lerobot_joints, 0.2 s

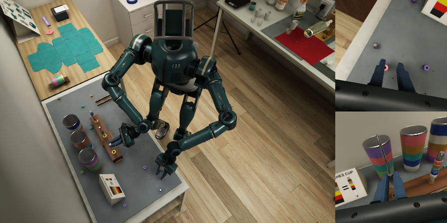R joints 95 1 -117 76 -136 102 120, 602 -94 154, 66 -65 -38, -68 -73 5, 11. L joints 90 43 -104 86 -106 49 35, 618 210 74, 48 -15 -86, -28 -96 1, 26. Torso joints 359. Base. Camera 921 413 1287, -48 -24 -84, -44 90 -1
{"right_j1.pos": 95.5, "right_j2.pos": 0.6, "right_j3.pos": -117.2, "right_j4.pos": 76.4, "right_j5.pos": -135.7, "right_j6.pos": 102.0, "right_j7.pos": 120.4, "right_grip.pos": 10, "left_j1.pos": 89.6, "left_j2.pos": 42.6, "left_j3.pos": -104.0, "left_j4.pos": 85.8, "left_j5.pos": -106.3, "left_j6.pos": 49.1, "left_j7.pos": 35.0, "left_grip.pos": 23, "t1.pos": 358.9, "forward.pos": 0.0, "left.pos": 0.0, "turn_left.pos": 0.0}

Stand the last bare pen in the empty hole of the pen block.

{"right_j1.pos": 91.1, "right_j2.pos": -2.7, "right_j3.pos": -119.2, "right_j4.pos": 71.1, "right_j5.pos": -138.3, "right_j6.pos": 102.3, "right_j7.pos": 124.4, "right_grip.pos": 0, "left_j1.pos": 88.3, "left_j2.pos": 42.9, "left_j3.pos": -104.3, "left_j4.pos": 84.6, "left_j5.pos": -107.0, "left_j6.pos": 48.1, "left_j7.pos": 34.7, "left_grip.pos": 23, "t1.pos": 359.0, "forward.pos": 0.0, "left.pos": -0.1, "turn_left.pos": 0.0}
